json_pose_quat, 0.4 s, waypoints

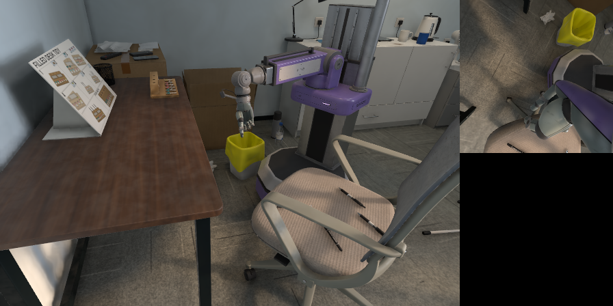R 580 -40 676, 46 62 -64, -52 -40 -76, 1, tips 21 34 123, 21 64 123, 6 36 87, -9 31 78, -19 33 70. Base. Camera 1380 673 1229, -61 -60 -52, -71 70 3
{"arm": {"position": [0.580, -0.040, 0.676], "rotation": [0.413, -0.831, 0.360, -0.096], "gripper": 0.001, "thumb": [0.021, 0.034, 0.123], "index": [0.021, 0.064, 0.123], "middle": [0.006, 0.036, 0.087], "ring": [-0.009, 0.031, 0.078], "little": [-0.019, 0.033, 0.070]}, "base": [0.000, 0.000, 0.000]}

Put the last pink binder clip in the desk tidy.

{"arm": {"position": [0.565, 0.059, 0.636], "rotation": [0.412, -0.877, 0.245, -0.040], "thumb": [0.022, 0.033, 0.123], "index": [0.021, 0.063, 0.123], "little": [-0.017, 0.033, 0.071]}, "base": [0.000, 0.000, 0.001]}
